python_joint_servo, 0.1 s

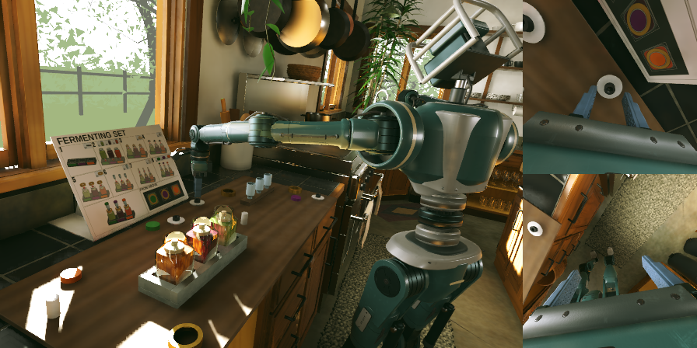R joints 105 55 -87 122 -75 98 -111, 364 -202 254, 0 0 -100, 0 -100 0, 110. L joints 81 58 -96 42 -83 77 64, 507 579 62, 0 0 -100, 98 -18 0, 46. Torso joints 501. Base. Camera -576 888 476, 85 -44 -28, -43 -90 11
right.servo_j([1.826, 0.958, -1.522, 2.134, -1.307, 1.708, -1.943])
right.gripper.move(0.110)
left.servo_j([1.407, 1.007, -1.669, 0.742, -1.454, 1.343, 1.116])
left.gripper.move(0.046)
torso.move(0.501)
base.move(0.000, 0.000, 0.000)

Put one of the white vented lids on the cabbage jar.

left.servo_j([1.398, 1.002, -1.668, 0.733, -1.451, 1.335, 1.111])
